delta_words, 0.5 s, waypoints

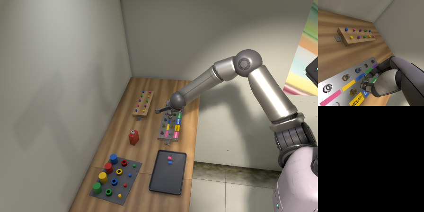R 2 802 837, -8 100 -1, -14 0 99, 4, tips 13 28 104, 13 51 105, 6 38 53, -9 36 48. Base. Camera 889, -4 66 75, 100 6 0

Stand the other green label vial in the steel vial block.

R left 13 down 27 away 79 tipnear 5 ccw 10 tipleft 21 close 4t500507498i501492498m500500500r500500500
